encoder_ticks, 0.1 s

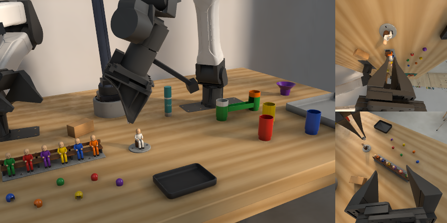R joints -25 -63 155 65 45 114, 226 -213 131, 55 53 -65, 74 -66 9, 75. L joints 50 11 102 48 67 -52, 274 -7 83, -11 -48 -87, 96 -26 3, 13. Camera 909 -169 330, -88 33 -34, 36 93 -2
1760,1334,3812,2786,2556,3342,75,2615,2172,3213,2590,2809,1458,13

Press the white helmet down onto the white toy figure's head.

1760,1334,3812,2786,2556,3342,75,2611,2164,3233,2630,2780,1360,10
